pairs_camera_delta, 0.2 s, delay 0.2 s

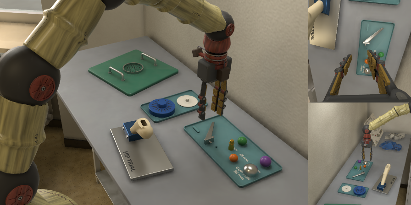R 172 24 1198, -1 83 55, 81 -32 49, 51. Base. Camera 1759, 0 -83 -56

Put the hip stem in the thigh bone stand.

position x=+13 y=+37 z=+60 rotation rx=+0.3 ry=+11.4 rz=+7.1 grip=-1 | base forward=+0 left=+0 turn_left=+0.0
